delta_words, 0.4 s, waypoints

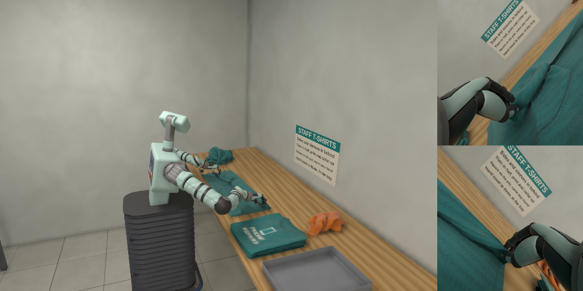R 261 928 1640, 44 89 14, 85 -46 26, 0, tips 14 35 103, 18 47 105, 3 48 105. L -16 916 2083, 40 91 10, -89 41 -21, 0, tips 14 -36 103, 18 -48 105, 3 -46 104. Base. Camera 960, 0 31 95, 100 1 0

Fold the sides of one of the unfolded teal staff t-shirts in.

R left 2 down 4 near 1 tipaway 0 close 1t501515493i499488495m500495497 L left 4 down 7 near 1 tipaway 0t501485494i499513495m501503499
